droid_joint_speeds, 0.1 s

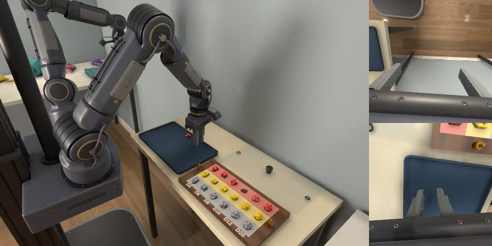R joints -10 40 -7 100 -22 44 -85, 477 -174 848, 0 0 -100, -96 -28 0, 24. L joints -12 2 -20 103 -20 73 -3, 371 330 1039, 0 0 -100, 0 100 0, 110. Torso joints 486. Base. Camera 32 -793 1363, 45 74 -49, 84 -53 -2

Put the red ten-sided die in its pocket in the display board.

[-0.30, 0.34, 0.24, -0.34, -0.10, 0.19, -0.10, 0.79, 0.00, 0.00, 0.00, 0.00, 0.00, 0.00, 0.00, 0.00, 0.000, 0.000, 0.000, 0.00]
